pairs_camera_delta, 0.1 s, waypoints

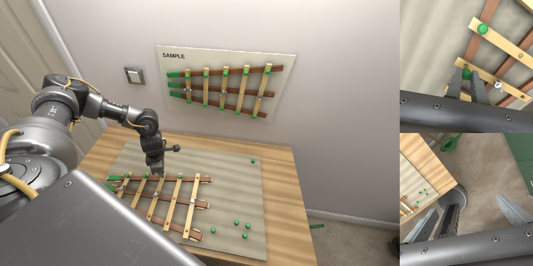R 519 119 221, 0 69 73, 84 39 -37, 110. L -172 174 797, 0 69 73, 13 72 -68, 17. Base. Head 33 47. Camera 781, 0 -69 -73

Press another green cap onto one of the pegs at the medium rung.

R: position x=-1 y=+0 z=+0 | L: position x=+0 y=+8 z=+9 rotation rx=+0.1 ry=-0.2 rz=+0.2 grip=-17 | base forward=-1 left=+0 turn_left=+0.0
